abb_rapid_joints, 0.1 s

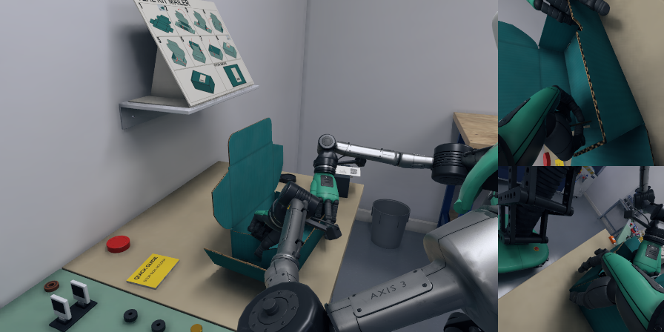R joints 54 30 -47 73 94 -97 -99, 475 -124 21, 3 13 -99, -63 77 8, 72, tips 17 31 127, 21 89 128, 4 148 107, -10 42 111, -25 61 109. L joints 55 43 -68 110 32 -66 2, 514 112 24, 32 38 -87, -60 79 13, 0, tips 10 -35 108, 20 -48 107, 6 -46 63, -10 -44 55, -22 -42 51. Torso joints 290. Base. Camera 66 636 521, 63 -69 -37, -74 -68 1
T_ROB_R: MoveAbsJ [53.8,30.4,-47.4,72.9,94.2,-97.1,-99.0], vmax, fine, tool0;
T_ROB_R: g_MoveTo 72.2;
T_ROB_R: Set_thumb [17.0,31.0,126.6];
T_ROB_R: Set_index [20.9,88.8,127.6];
T_ROB_R: Set_middle [4.2,147.5,107.4];
T_ROB_R: Set_ring [-10.4,42.1,111.0];
T_ROB_R: Set_little [-24.6,60.7,109.3];
T_ROB_L: MoveAbsJ [54.7,43.1,-67.9,110.1,31.7,-65.8,2.1], vmax, fine, tool0;
T_ROB_L: g_MoveTo 0.0;
T_ROB_L: Set_thumb [10.3,-34.9,108.2];
T_ROB_L: Set_index [19.6,-48.3,107.2];
T_ROB_L: Set_middle [6.3,-45.7,63.1];
T_ROB_L: Set_ring [-10.3,-43.7,55.3];
T_ROB_L: Set_little [-22.1,-42.1,51.1];
Set_torso [289.8];
Set_base [0.0,0.0,0.0];

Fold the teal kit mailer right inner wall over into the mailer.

T_ROB_R: MoveAbsJ [53.7,29.9,-47.6,71.8,94.1,-96.8,-99.1], vmax, fine, tool0;
T_ROB_R: g_MoveTo 57.4;
T_ROB_R: Set_thumb [13.9,44.8,123.2];
T_ROB_R: Set_index [21.0,88.6,127.6];
T_ROB_R: Set_middle [3.2,146.4,107.9];
T_ROB_R: Set_ring [-10.3,33.7,105.2];
T_ROB_R: Set_little [-24.4,60.6,109.3];
T_ROB_L: MoveAbsJ [54.5,43.2,-67.8,109.9,31.6,-65.4,2.2], vmax, fine, tool0;
T_ROB_L: g_MoveTo 0.4;
T_ROB_L: Set_thumb [17.4,-59.6,88.1];
T_ROB_L: Set_index [22.7,-36.2,100.1];
T_ROB_L: Set_middle [6.3,-45.0,62.6];
T_ROB_L: Set_ring [-10.8,-42.8,55.8];
T_ROB_L: Set_little [-21.3,-41.3,51.7];
Set_base [0.0,0.1,0.0];
